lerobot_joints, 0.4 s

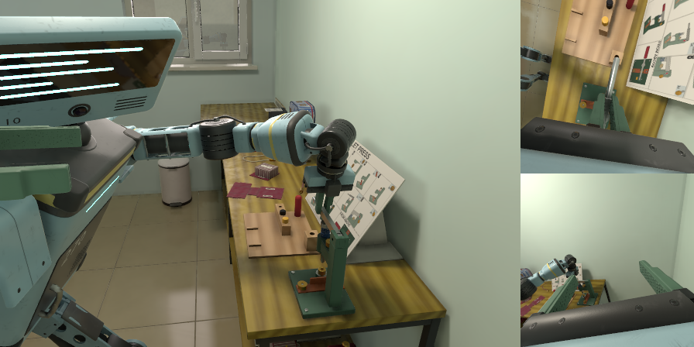R joints 29 78 77 130 -77 74 21, 333 -392 1317, 93 37 -7, 37 -93 2, 110. L joints 127 -3 -85 28 -103 108 128, 665 121 985, -4 25 -97, 99 16 0, 11. Torso joints 365. Base. Camera 512 -693 1431, -1 92 -40, 100 1 1
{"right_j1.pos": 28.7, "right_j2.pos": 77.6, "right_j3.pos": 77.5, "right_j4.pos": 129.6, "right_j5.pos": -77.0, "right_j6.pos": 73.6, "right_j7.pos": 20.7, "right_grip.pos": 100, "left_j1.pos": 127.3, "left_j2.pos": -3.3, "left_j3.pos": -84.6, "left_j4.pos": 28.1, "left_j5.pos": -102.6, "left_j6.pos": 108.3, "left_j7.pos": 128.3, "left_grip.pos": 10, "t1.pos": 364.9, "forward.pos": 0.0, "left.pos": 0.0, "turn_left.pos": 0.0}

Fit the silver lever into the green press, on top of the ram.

{"right_j1.pos": 28.7, "right_j2.pos": 77.4, "right_j3.pos": 77.4, "right_j4.pos": 129.5, "right_j5.pos": -77.0, "right_j6.pos": 73.6, "right_j7.pos": 20.4, "right_grip.pos": 100, "left_j1.pos": 127.1, "left_j2.pos": -5.1, "left_j3.pos": -84.8, "left_j4.pos": 25.1, "left_j5.pos": -102.9, "left_j6.pos": 107.4, "left_j7.pos": 127.2, "left_grip.pos": 0, "t1.pos": 365.0, "forward.pos": 0.2, "left.pos": -0.1, "turn_left.pos": 0.0}
